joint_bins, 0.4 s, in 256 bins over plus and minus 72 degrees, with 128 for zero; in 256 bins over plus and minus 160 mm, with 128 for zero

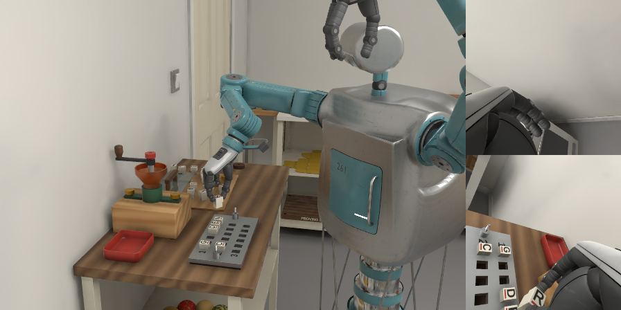R joints 112 58 -108 134 53 -70 79, 453 -196 966, 0 0 -100, 99 11 0, 10, tips 16 30 124, 16 63 125, 7 45 62. L joints 147 41 -74 69 -90 115 -150, 451 300 1406, 0 0 -100, -100 0 0, 45, tips 15 -17 124, 21 -77 125, 4 -77 125. Torso joints 277. Base. Camera 985 899 1471, -45 -84 -30, -89 47 1

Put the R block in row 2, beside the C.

124 99 131 118 131 102 169 0 128 128 128 128 128 128 128 128 128 128 128 128 128 128 128 128 119 128 128 128 128 128 128 128 128 128 128 128 128 128
